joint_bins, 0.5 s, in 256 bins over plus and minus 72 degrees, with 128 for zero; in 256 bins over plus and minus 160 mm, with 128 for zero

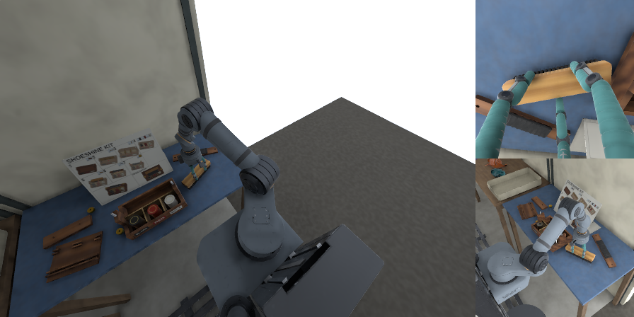R joints 37 -53 60 93 -8 32 -45, 575 16 59, 0 0 -100, -79 61 0, 79. Torso joints 852. Base. Camera 1 125 879, 50 -36 -79, -58 -81 0

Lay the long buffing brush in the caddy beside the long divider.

128 128 125 129 127 130 128 139 128 128 128 128
